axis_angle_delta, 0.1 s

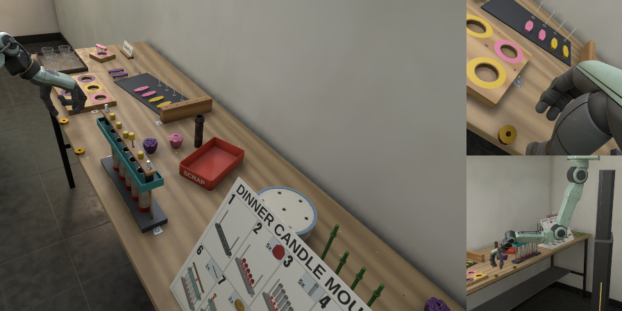R 605 207 73, 0 -1 -100, 92 -40 1, 44, tips 19 24 149, 31 88 150, 8 88 150, -13 48 80. Base. Camera 41 -715 689, 71 35 -61, 52 -85 11

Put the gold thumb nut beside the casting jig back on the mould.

position: 0.3 2.7 -2.0; rotation: 0.97 0.24 0.00 0.5; gripper: 4.5; thumb: 0.0 0.0 0.0; middle: 0.0 0.0 0.0; ring: 0.0 0.0 0.0
base: 0.0 0.0 0.0
